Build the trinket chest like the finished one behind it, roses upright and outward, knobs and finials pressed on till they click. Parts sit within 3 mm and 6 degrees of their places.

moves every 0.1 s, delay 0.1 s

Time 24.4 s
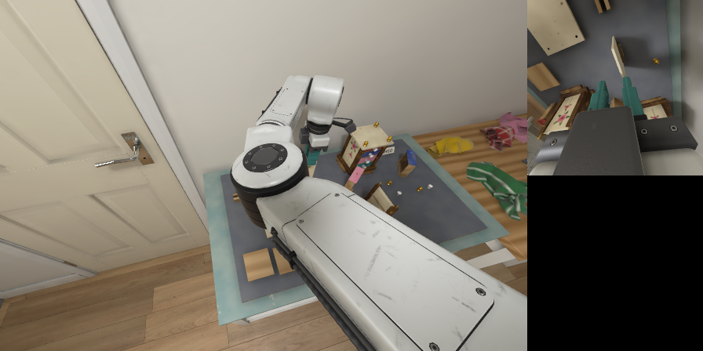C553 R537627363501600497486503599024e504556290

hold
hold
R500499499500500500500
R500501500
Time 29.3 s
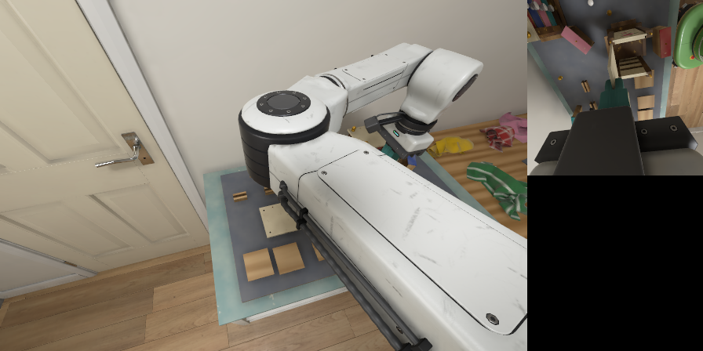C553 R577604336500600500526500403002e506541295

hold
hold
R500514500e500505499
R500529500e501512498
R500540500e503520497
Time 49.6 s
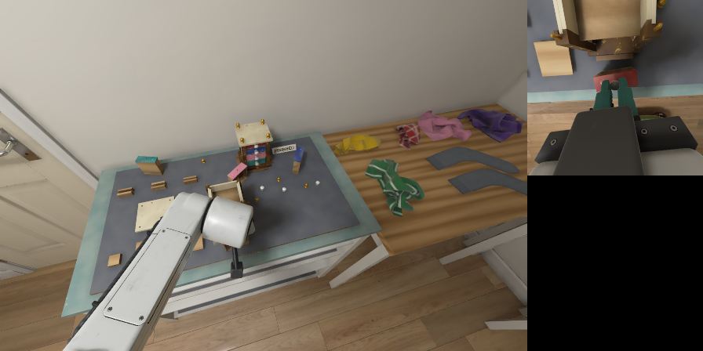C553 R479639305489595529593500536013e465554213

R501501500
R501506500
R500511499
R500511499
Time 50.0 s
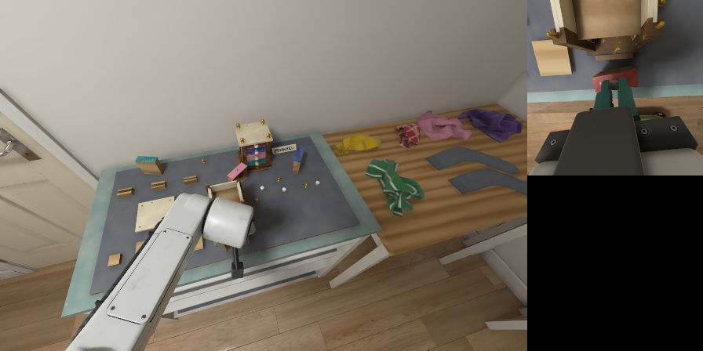C553 R479641305489595529593500536013e466555213

R500508500
R501505500
hold
hold
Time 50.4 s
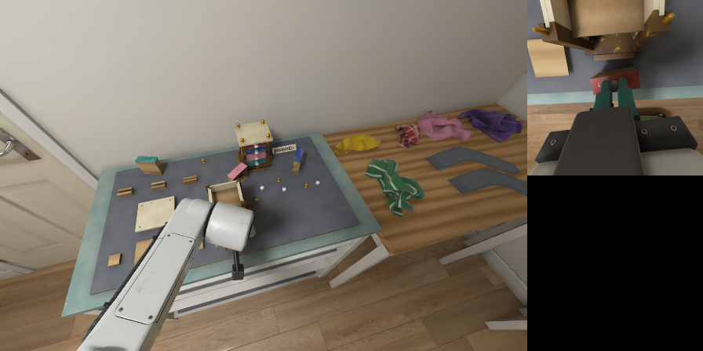C553 R479644305489595529593500536013e466557213

R500504500
R500507501
R500507500
hold
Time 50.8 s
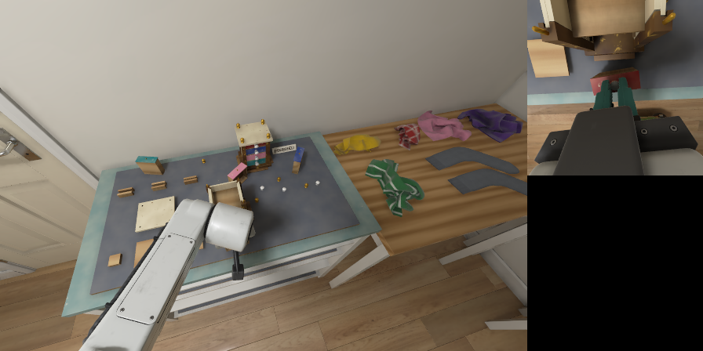C553 R478644305489595530593500536013e466558213

hold
R500495500500500500500
R501484499
R500484500e496488498
hold
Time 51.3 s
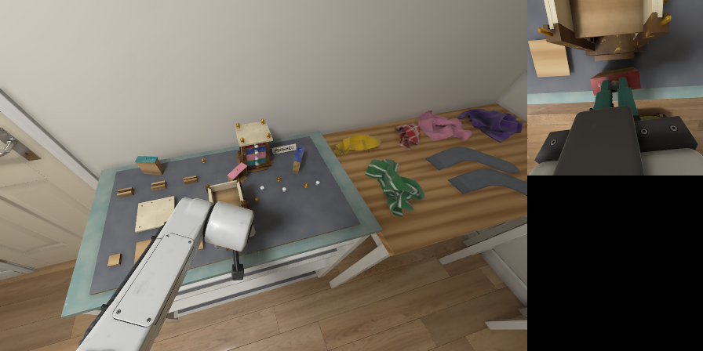C553 R479641305489595530593500536013e466556212

hold
R500499500
hold
hold
R500499500
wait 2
R500499500
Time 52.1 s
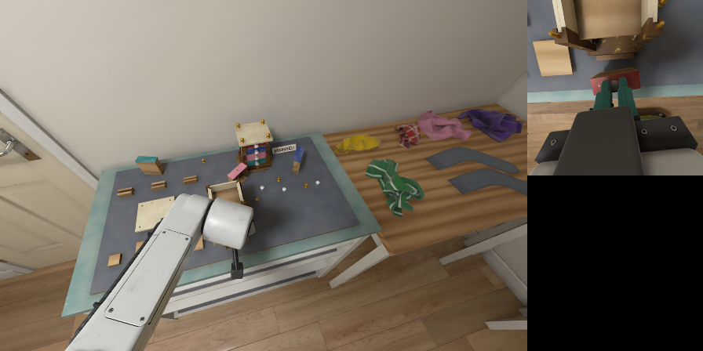C553 R479640305489595530593500536013e465554213

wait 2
R502491499504491498500
R504483497509481495500
R507480491514471490500
R509482487517463487500
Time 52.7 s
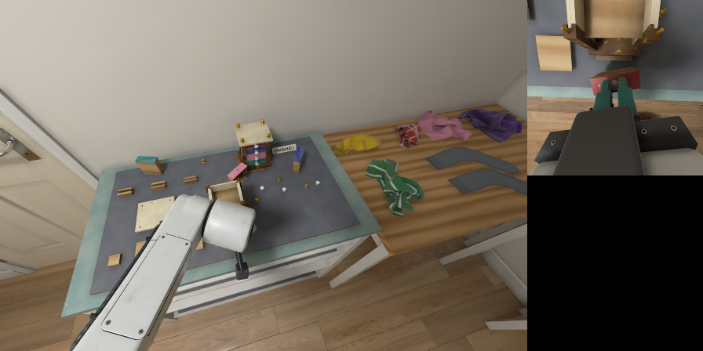C553 R479636304488593534587494548013e466556208

R509486485519460484500e530540449
R509490485520460481500e540545449
R508493485521461479500e551549451
R508495486522463478500e559549456
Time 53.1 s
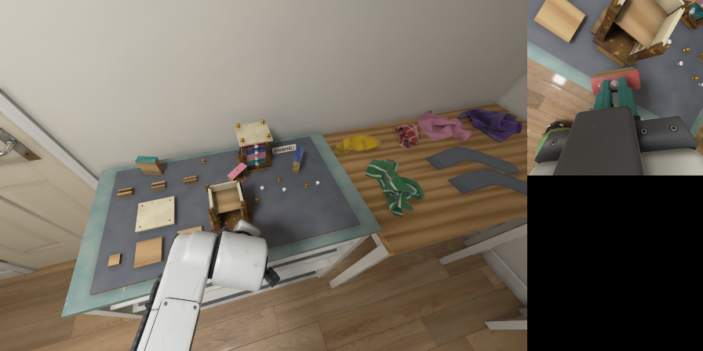C553 R483630298484585551544460580013e479572187

R506497487522464476500e563544463
R505499489522466473500
R503500491522468471500
R501501493522469470500
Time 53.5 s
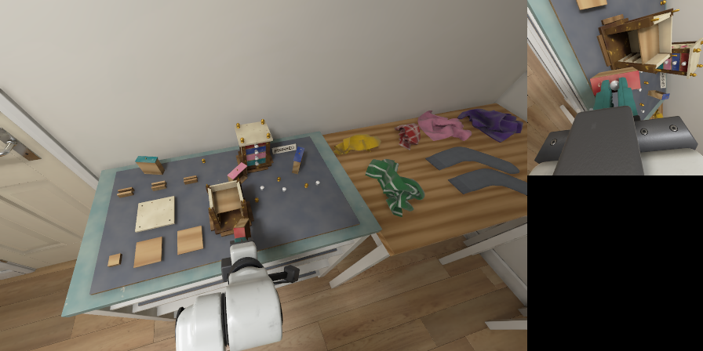C553 R486628293481572567481430569013e505591171

R499501495523471469500
R498502497523473468500e538510491
R496502500524476466500e515498490
R494503503524478465500e502495492
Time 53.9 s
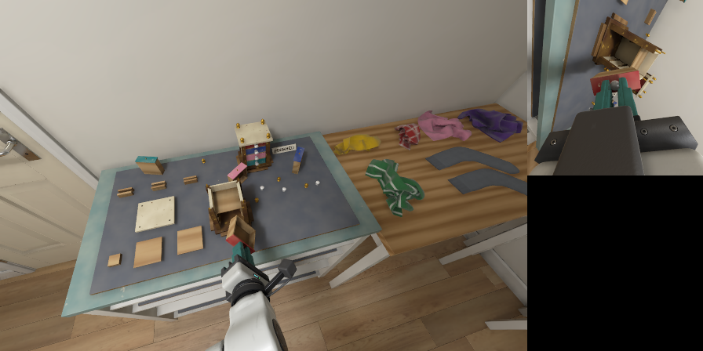C553 R486629291478556580427436525013e527600166

R492503507523480465500e491493495
R491502510521483467500e487495500
R491502511517488473500e487498505
R492502510512491481500e499506509
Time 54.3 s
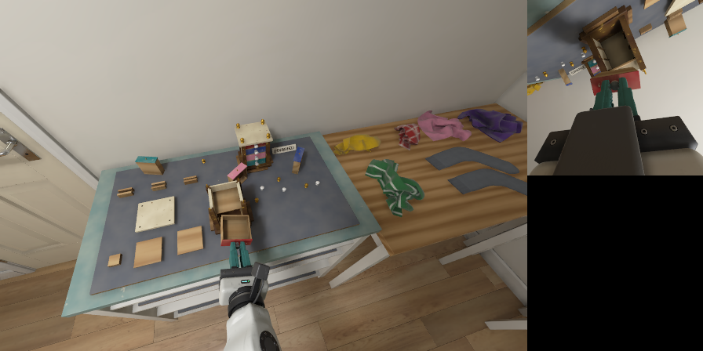C553 R483630294477538589403480484013e525598164

R495502506507495490500e506508507
R498500502e505505503
Re502501500
hold
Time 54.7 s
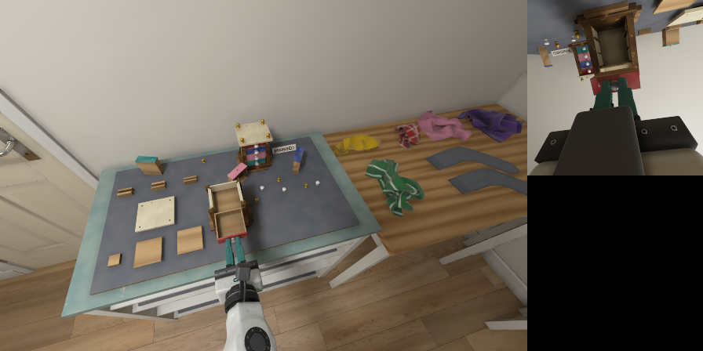C553 R480631296476532592403501475013e525600167

hold
R500500504
R500501507
R499502510500499500500
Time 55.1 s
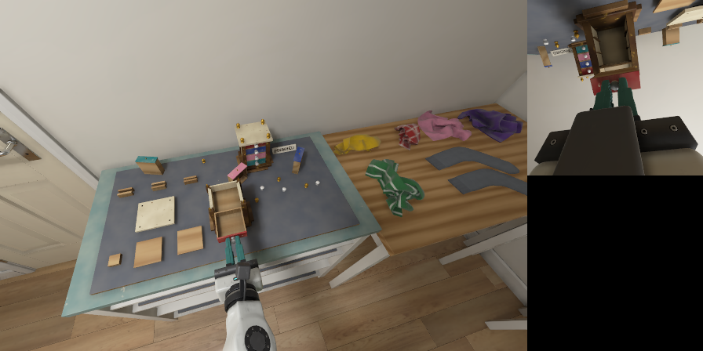C553 R480631297476532592403500475013e525600167

R498502511
R497502512
R497502511
R498501507
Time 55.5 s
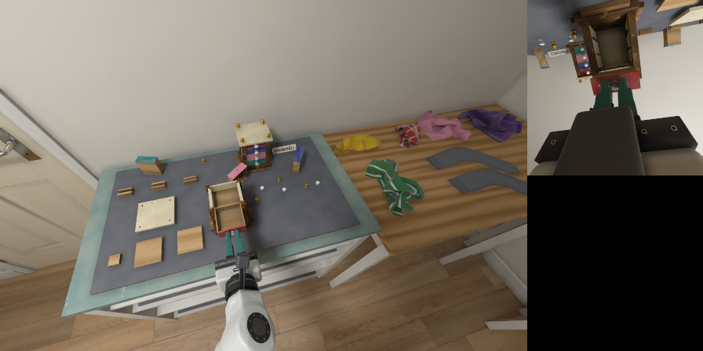C553 R479632302475532592403500474013e524602171

hold
hold
R497500510
R494500522
